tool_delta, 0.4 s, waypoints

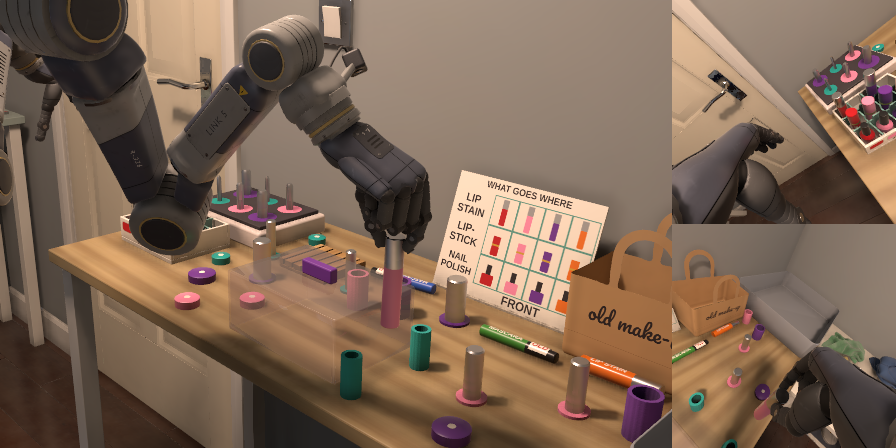R 70 314 846, 9 98 15, 87 0 -50, 7, tips 15 32 124, 15 64 125, 7 44 63, -10 41 57, -22 41 52. L -492 347 1492, 0 100 0, -70 0 -72, 96, tips 15 12 123, 21 -106 124, 4 -106 125, -13 -107 122, -28 -104 102. Base. Camera 539, 1 33 94, 100 -2 0

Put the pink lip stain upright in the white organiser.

R547429472502500487493t500507498i501493498m500500499r500500500l500501499 L500501500 B500500500
